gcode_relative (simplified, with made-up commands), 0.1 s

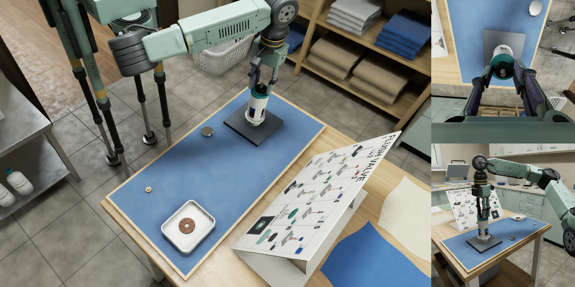R 652 184 193, 0 0 -100, -97 -24 0, 42. Base. Camera 1074 -384 804, -44 41 -80, 64 77 5

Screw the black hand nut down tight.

G91 G1 X0.0 Y0.0 Z0.0 A0.0 B0.0 C11.8 S41.9
